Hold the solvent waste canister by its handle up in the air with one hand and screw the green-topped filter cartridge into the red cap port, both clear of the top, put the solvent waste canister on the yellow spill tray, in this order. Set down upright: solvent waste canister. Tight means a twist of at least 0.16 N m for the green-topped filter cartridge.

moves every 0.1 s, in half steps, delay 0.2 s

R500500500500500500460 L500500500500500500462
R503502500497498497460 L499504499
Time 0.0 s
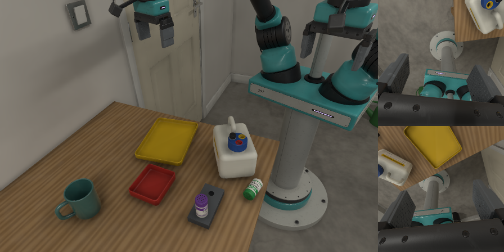C539 R471566428500600500427500569094 L573563376500600500426500568094

R508504497494492495460 L494510498501500499500
R515510495490486491460 L485520492503500497500
R524516494484480485468 L479532487507498495500
R529518494479476484500 L472542483508498494500
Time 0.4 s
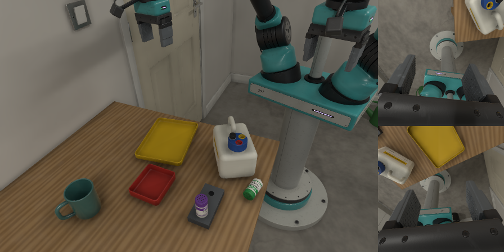C539 R473567427505600496423506564066 L572565375501600501426500568067

R531516493476474484500 L468548482507500493500
R531518493475476486500 L465550482507498493500
R532518491475476486500 L465552479508498494500
R532518491474478487500 L466552481508498494500
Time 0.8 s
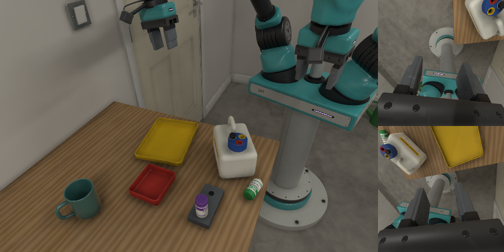C539 R480571425518596481415525546043 L565575371506600507426500567056

R533520490471478488500 L465552479508498494500
R535520491470480489500 L465552479508498494500
R536520489470480489500 L466552481508500491500
R536518492468482490500 L465552482508500491500
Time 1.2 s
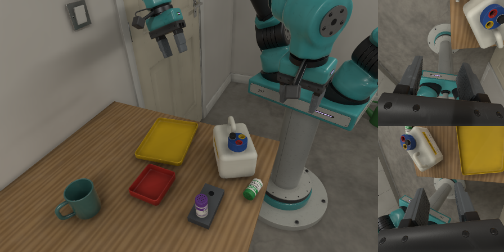C539 R488576423531588465412540525043 L558587367511598514424499566056

R538522491467484492500 L465552479508498494500
R541522491464488495500 L465550479508498494500
R542526489463490496500 L466552481508498494500
R543526490464492498500 L466550481508498494500
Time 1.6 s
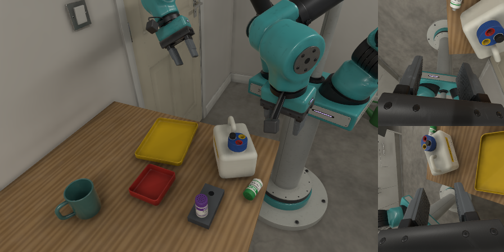C539 R496580421540575448413549502043 L550598362517596521424499565056

R548528489463494502500 L465552479507498493500
R550530489463498505500 L466552481507498493500
R554536487465500509500 L466552481509498492500
R557540487470504516500 L469552483509498492500
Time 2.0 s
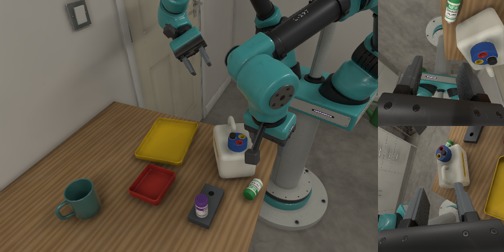C539 R508588418541557429412544484043 L541611357522594528423500564056

R562544488474508520500 L472554486508500494500
R560548487480510525500 L478554489508500494500
R554554484489512528500 L486558495507498493500
R544556483497510530500 L492556500507498493500
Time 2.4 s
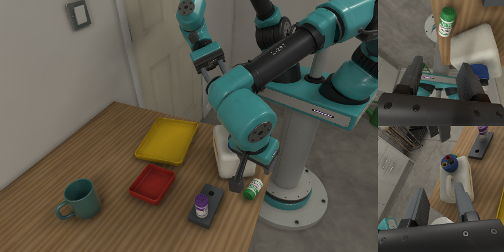C539 R521598414527549417405525484043 L536623354527590534422499563056

R529562480506510532500 L498552506508498494500
R516562479512508529500 L502546507507498495500
R507548483513504522500 L504532504
R502530489509502514500 L503518503501500499500
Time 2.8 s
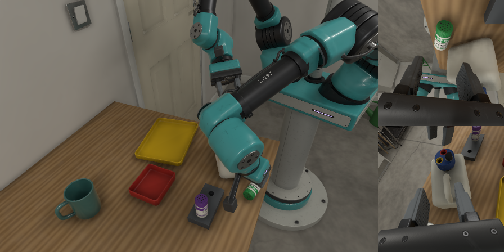C539 R526609411511557418401506491043 L535633356530587539422500562056

R501514496
hold
hold
hold
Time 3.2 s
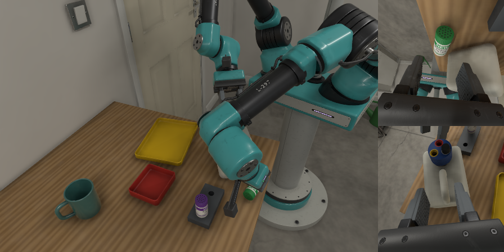C539 R526613409507560421400500492043 L535635356531587539422500562056

R500508492 L501512501500500500492
R498518482 L503526505
R497534468 L506546508500498500500
R499542459 L508558512
R499540462 L509554511
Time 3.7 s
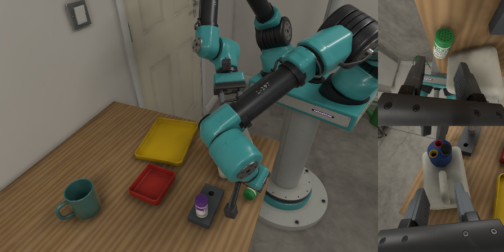C539 R526616406507560421400500492043 L536639357531587539421500562048

R498526472 L508536509
R500516482 L506522508
R501508490 L503512505
L501504501
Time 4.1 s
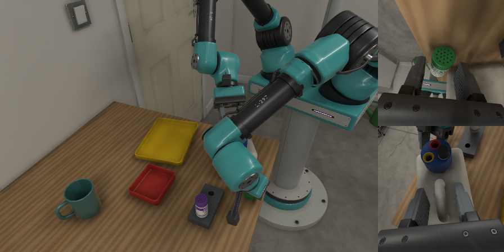C539 R526624399507561421400500492043 L538649359531587539421500561048

hold
R500500500
R500500500500500500460 L500500500500500500460
R500500500500500500460 L500500500500500500460
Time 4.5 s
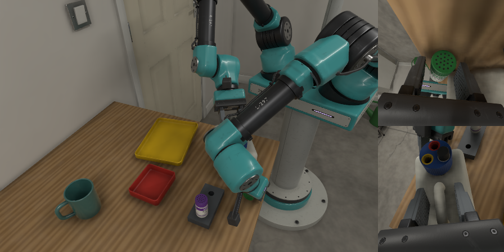C539 R526624398507560421400500492043 L538650359530587539421500561048

R500500500500500500460 L500500500500500500460
L500500500500500500467
hold
hold
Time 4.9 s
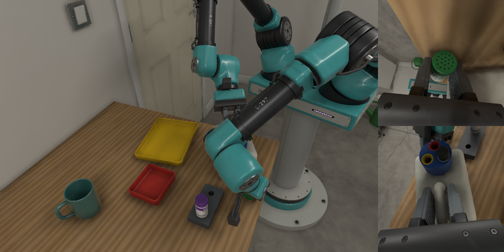C539 R526624398507560421400500492015 L538650359530587539421500561030

hold
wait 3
R500496500 L500484500500500503500
R500494500 L500468500500500506500
R500486500 L497456500501502514500
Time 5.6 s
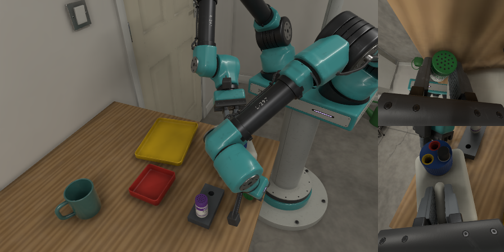C539 R526624398507561421400500492015 L538649359530587540421499561030

R499480499 L496454502507506522500
R500472500 L496456502509508529500
R500466500499498501500 L494462500510508533500
R501462501499496501500 L494464500510508533500
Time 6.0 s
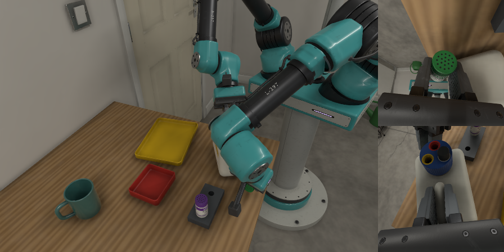C539 R526620398507561421400500492015 L537639360518589542425485564030

R503462503500494500500 L494466500509508535500
R506464508500490500500 L494464500506506535500
R511468515500486500500 L494464500505506534500
R515472522500482500500 L496462502503508535500
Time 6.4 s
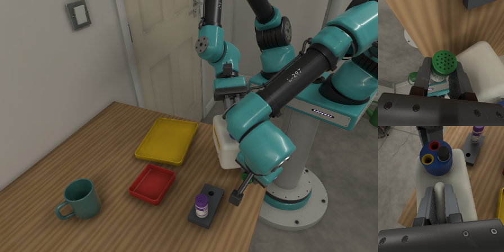C539 R527612399511560421401500486015 L536632360497588547436462567030

R519476527500480500500 L496462502502506537500
R519478527500482500500 L496462502501506535500
R517480523500484500500 L496462502498506536500
R511486515499488499500 L496460504496506537500
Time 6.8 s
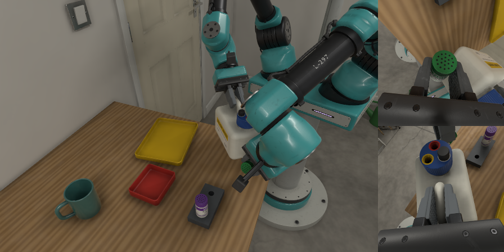C539 R531607405522561424404500472015 L535623360476584549452446569030

R506492508499494499500 L498460509495504536500
L498460511493504534500
R501498501 L499458513491504535500
L501458517491504535500
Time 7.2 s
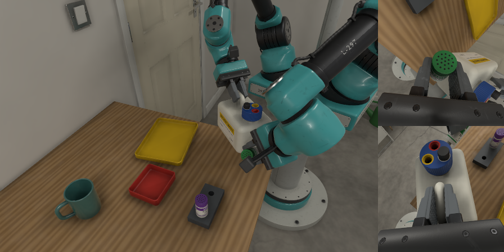C539 R532605407527560425406500467015 L534615362455576546471438573030

L501458520488502535500
L501458520485502532500
L503456521483502531500
L504454522481500531500
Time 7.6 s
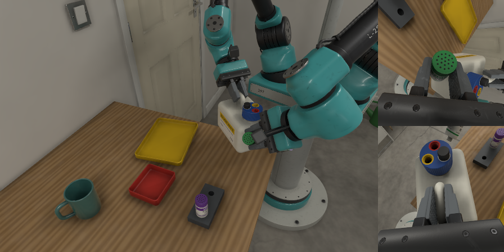C539 R532605407527560425406500467015 L534605366438567540488441580030

L503454521479498530500
L503452524478498528500
L503454524477496525500
L503454524474496523500
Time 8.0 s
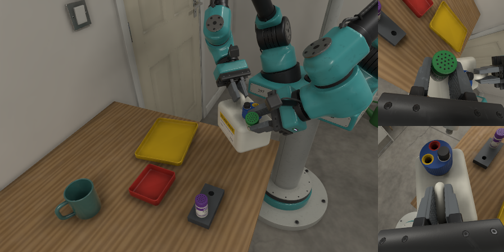C539 R532605407527560425406500467015 L535595371423557530500453588030

L504456525471494520500
L506462529468494517500
L508470534467494513500
L512490540468494506500
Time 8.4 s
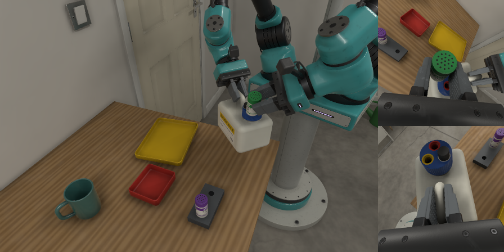C539 R532605407527560425406500467015 L536586377414548514501474597030

L514506547469494499500
L511514539477496496500
L507512528483500495500
L505510512
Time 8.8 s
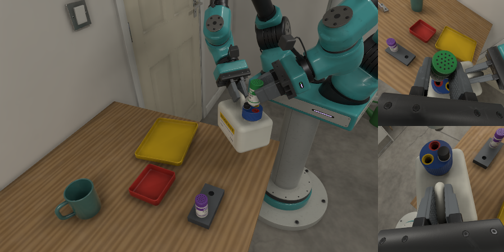C539 R532605407526560425406500467015 L538585386413549499497496600030

L502504504499500499500
hold
hold
L503508497
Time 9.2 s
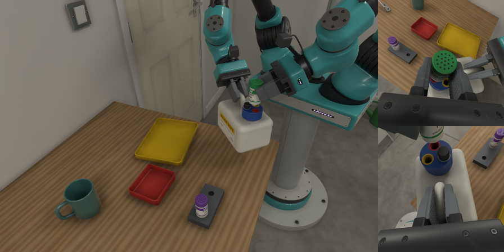C539 R532605407526560425406500467015 L538587388414550498497500600030

L505516494
L507518495
L504516498499500501500
L500514500
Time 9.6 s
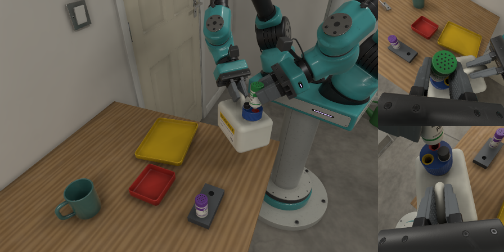C539 R532605407526560425406500467015 L539590387413550498497500600030

R500500500500498500500 L500510500500502500500
R496498499499492501500 L500504500501510501500
R490498496499486501500 L500502500500520500500
R490498494499482499500 L499502501500530500500
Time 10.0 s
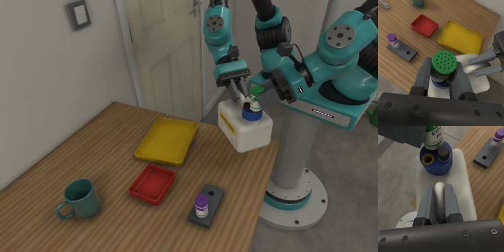C539 R532605407529560426407500463015 L540592387413549502502500600030

R488498495499482499500 L499500501500534500500
R490498494500484500500 L499502501500536500500
R490498494500484500500 L499500501499534499500
R490500494499484499500 L499502501499534499500
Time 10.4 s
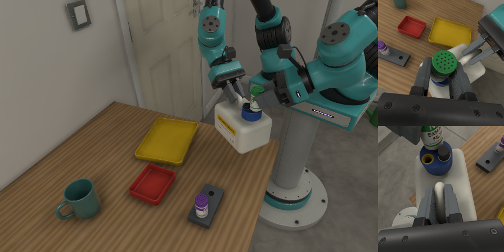C539 R529605406539560430412500452015 L540592387416549524528499596030

R490500494500484500500 L497502503500536500500
R491498492500484500500 L499502501500536500500
R491498492500482500500 L500500503500536500500
R490498491500482500500 L499500501499534499500
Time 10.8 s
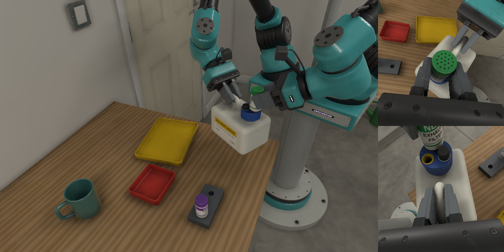C539 R527605405546560435418500442015 L540592387424549543549500587030

R491500489500484500500 L499502501499534499500
R491500492500486500500 L500502503500536500500
R491500492500486500500 L499502504500536500500
R491498489500484500500 L497500503500536500500
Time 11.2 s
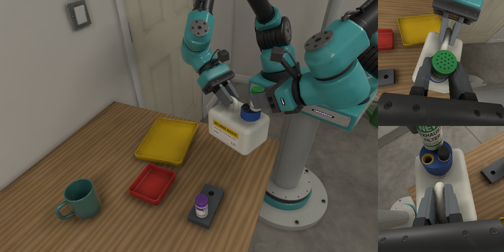C539 R525605403554560441427500432015 L540592387438549561570500571030

R491498489500484500500 L497500503500534500500
R492500488500484500500 L499500504500532500500
R494500489500486500500 L499500504500526500500
R495500493 L497502503500516500500
